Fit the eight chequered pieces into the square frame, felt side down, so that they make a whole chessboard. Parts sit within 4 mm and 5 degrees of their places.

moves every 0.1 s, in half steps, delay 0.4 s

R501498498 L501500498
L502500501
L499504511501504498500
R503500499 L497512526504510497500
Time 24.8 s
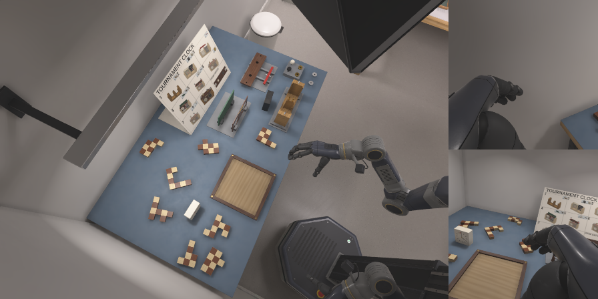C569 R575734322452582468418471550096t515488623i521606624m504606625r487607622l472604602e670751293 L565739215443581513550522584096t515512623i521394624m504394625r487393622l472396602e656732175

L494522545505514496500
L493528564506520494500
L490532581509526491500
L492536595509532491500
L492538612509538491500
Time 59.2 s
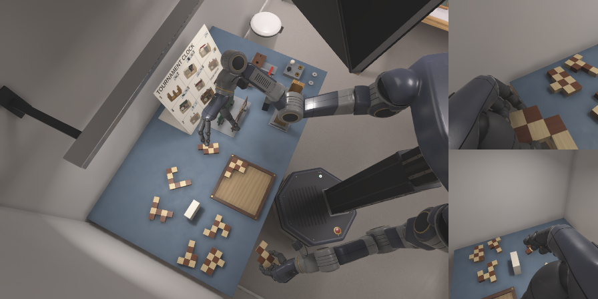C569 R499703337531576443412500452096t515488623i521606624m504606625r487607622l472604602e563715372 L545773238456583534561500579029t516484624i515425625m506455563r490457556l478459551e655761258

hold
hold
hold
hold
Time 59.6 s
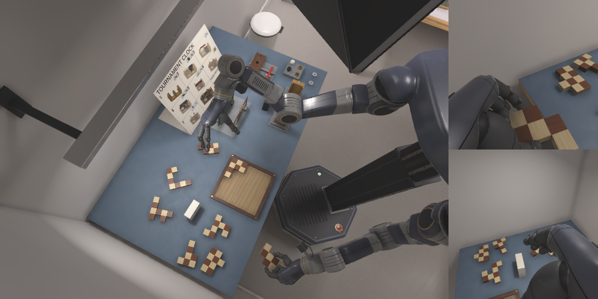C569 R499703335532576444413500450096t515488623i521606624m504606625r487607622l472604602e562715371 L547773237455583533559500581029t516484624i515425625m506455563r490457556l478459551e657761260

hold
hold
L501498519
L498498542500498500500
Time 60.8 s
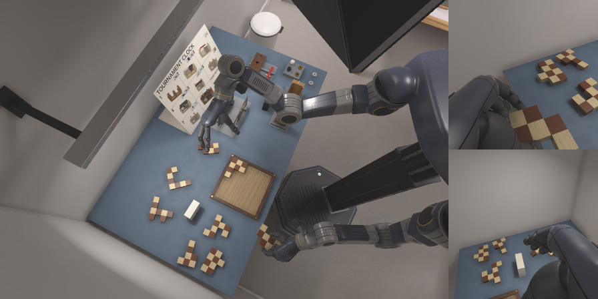C569 R499703335532576444413500450096t515488623i521606624m504606625r487607622l472604602e562715371 L544773261454583530555500584029t516484624i515425625m506455563r490457556l478459551e656761259

L491506600500494500500
L491508602501494498500
L491510602503494499500
L492514603503494499500
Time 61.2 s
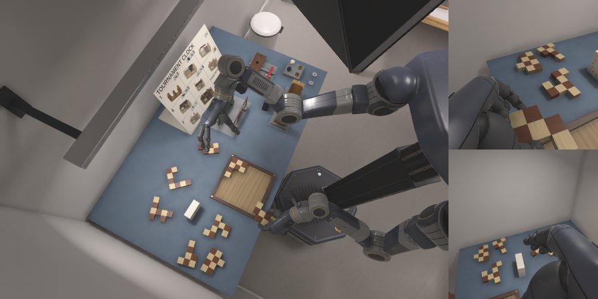C569 R499703335532576444413500450096t515488623i521606624m504606625r487607622l472604602e562715371 L542774283452583528551500586029t516484624i515425625m506455563r490457556l478459551e641759250

L491522600500496500500e425470550
L493530594500496500500e436468556
L495538577t500479496
L497542555502498501500
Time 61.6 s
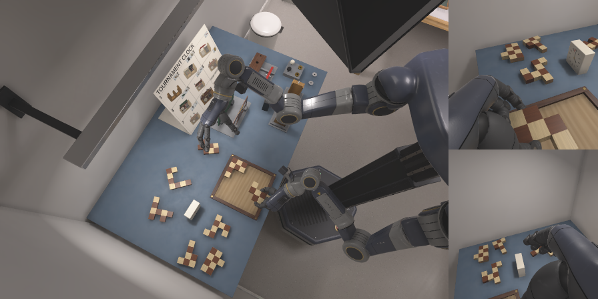C569 R499703335532576444413500450096t515488623i521606624m504606625r487607622l472604602e562715371 L539777305451583526547499588029t516484624i515425625m506455563r490457556l478459551e622753255

L500538530
L501530510
L503520499501500498500
L504510497
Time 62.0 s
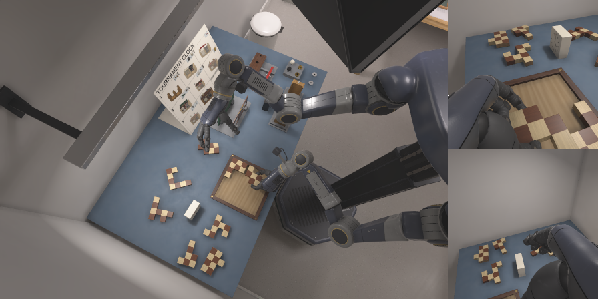C569 R499703335532576444413500450096t515488623i521606624m504606625r487607622l472604602e562715371 L537785323450583525544500590029t515484624i515425625m506455563r490457556l478459551e612748266

hold
hold
hold
L503500499501500503500
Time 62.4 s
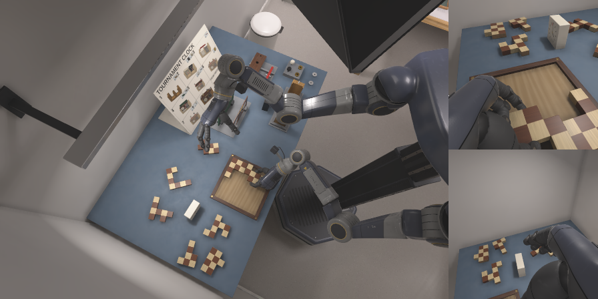C569 R499703335532576444413500450096t515488623i521606624m504606625r487607622l472604602e562715371 L537790324451583525544499590029t515484624i515425625m506455563r490457556l478459551e612748268

L502504501
L503508499
L501512498
L501516498
L503514499
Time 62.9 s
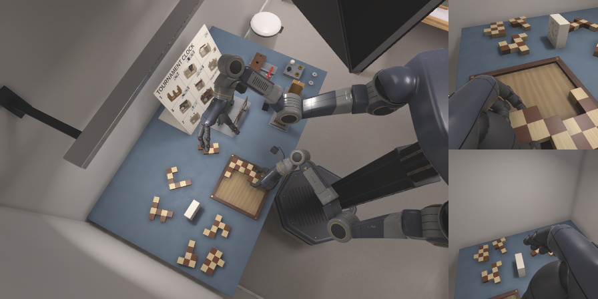C569 R499703335532576444413500450096t515488623i521606624m504606625r487607622l472604602e562715371 L537791324450583525544499590029t515484624i515425625m506455563r490457556l478459551e613749268

L504510502
L502506505
L500502504
L499502502
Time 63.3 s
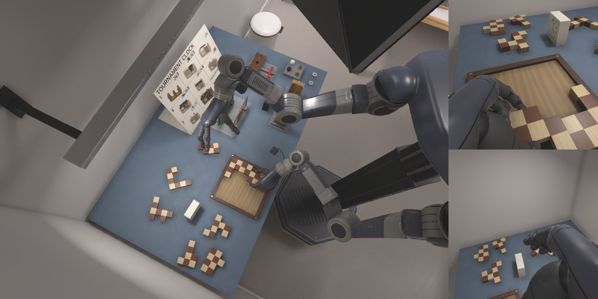C569 R499703335532576444413500450096t515488623i521606624m504606625r487607622l472604602e562715371 L537794324450583525544500590029t515484624i515425625m506455563r490457556l478459551e613749269

Lt502478496
hold
hold
L503500499t502484497i501516497
